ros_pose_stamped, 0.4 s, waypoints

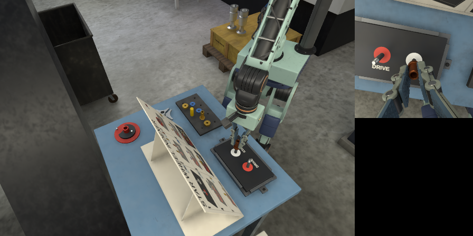R 490 104 977, 0 0 -100, 0 -100 0, 15. Base. Camera 961 246 1655, -49 -43 -76, -59 80 -7
pose: {position: {x: 0.4899, y: 0.1038, z: 0.9768}, orientation: {x: -1.000, y: 0.000, z: -0.001, w: 0.001}}
gripper: {position: 0.0150}
base: {forward: 0.0000, left: 0.0000, turn_left: 0.000}

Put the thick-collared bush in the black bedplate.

pose: {position: {x: 0.4897, y: 0.1038, z: 0.9431}, orientation: {x: -1.000, y: 0.000, z: -0.002, w: 0.001}}
gripper: {position: 0.0000}
base: {forward: 0.0000, left: -0.0001, turn_left: 0.000}
